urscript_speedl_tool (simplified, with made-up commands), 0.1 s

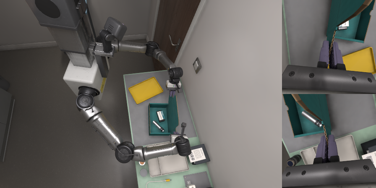R 285 1019 176, 2 86 52, 100 -1 -2, 3. L 285 1021 472, 1 86 -51, -100 0 -2, 6. Base. Camera 1220, 5 91 41, 100 -6 0

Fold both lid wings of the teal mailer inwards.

right: speedl(in_tool([0.006, -0.022, 0.003, -0.31, -0.01, 0.51]), a=5)
right: rq_move(255)
left: speedl(in_tool([0.001, 0.023, -0.001, 0.30, 0.00, -0.51]), a=5)
left: rq_move(238)
set_base([0.000, 0.000, 0.00])
